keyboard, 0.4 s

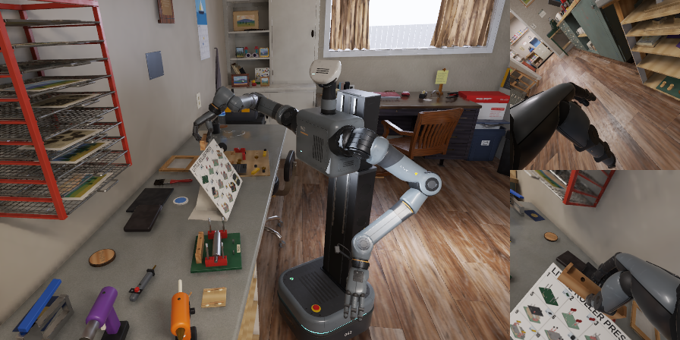R -255 464 1405, -2 100 -7, -100 -2 -9, 14, tips 17 32 123, 25 62 124, 6 62 125, -14 61 120. L 318 935 867, 0 100 0, 34 0 94, 96, tips 17 13 122, 29 -106 123, 6 -107 125, -18 -107 121. Base. Camera 1568, -2 41 91, 100 4 0

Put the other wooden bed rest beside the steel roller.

R> d9 f9 s79 i1 q1 x14
